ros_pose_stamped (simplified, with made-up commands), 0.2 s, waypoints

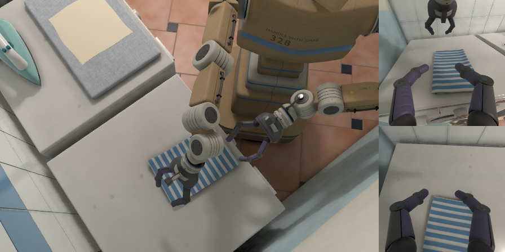R 697 -368 972, 50 -41 -77, -67 -74 -5, 55, tips 0 -36 146, 0 35 146. L 533 -179 970, 61 -74 -28, -77 -63 -1, 54, tips 0 36 146, 0 -35 146. Camera 770 -275 1993, -27 -5 -96, -14 99 -2
right_pose: {position: {x: 0.6966, y: -0.3683, z: 0.9718}, orientation: {x: 0.873, y: -0.347, z: 0.326, w: 0.103}}
right_gripper: {position: 0.0549}
right_thumb: {thumb_x: 0.0000, thumb_y: -0.0361, thumb_z: 0.1459}
right_index: {index_x: 0.0000, index_y: 0.0354, index_z: 0.1464}
left_pose: {position: {x: 0.5330, y: -0.1795, z: 0.9701}, orientation: {x: 0.721, y: -0.343, z: 0.545, w: 0.256}}
left_gripper: {position: 0.0542}
left_thumb: {thumb_x: 0.0000, thumb_y: 0.0356, thumb_z: 0.1460}
left_index: {index_x: 0.0000, index_y: -0.0351, index_z: 0.1464}

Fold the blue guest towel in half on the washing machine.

right_pose: {position: {x: 0.6943, y: -0.3691, z: 0.9717}, orientation: {x: 0.875, y: -0.347, z: 0.323, w: 0.103}}
right_thumb: {thumb_x: 0.0000, thumb_y: -0.0363, thumb_z: 0.1459}
right_index: {index_x: 0.0000, index_y: 0.0356, index_z: 0.1464}
left_pose: {position: {x: 0.5331, y: -0.1794, z: 0.9700}, orientation: {x: 0.721, y: -0.343, z: 0.545, w: 0.256}}
left_gripper: {position: 0.0548}
left_thumb: {thumb_x: 0.0000, thumb_y: 0.0358, thumb_z: 0.1460}
left_index: {index_x: 0.0000, index_y: -0.0359, index_z: 0.1463}
